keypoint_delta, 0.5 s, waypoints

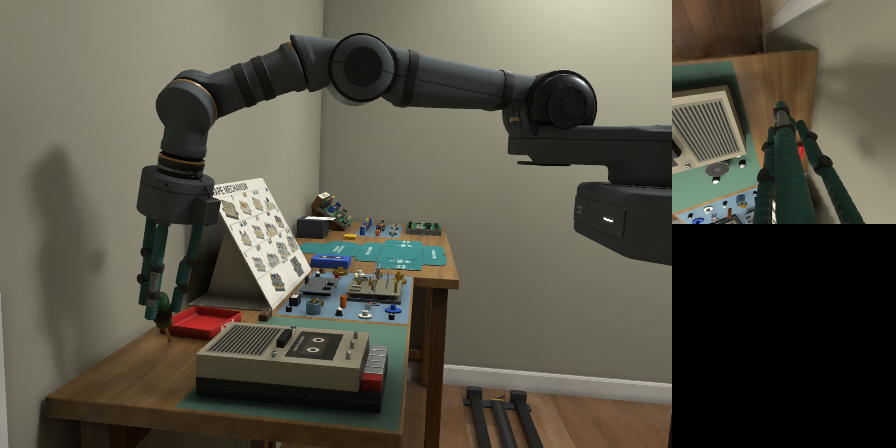R -258 232 803, -20 98 10, -86 -12 -50, 40. Base. Camera 350, 0 13 99, 100 -3 0

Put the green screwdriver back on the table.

R492580460458494484502495509 B500500500
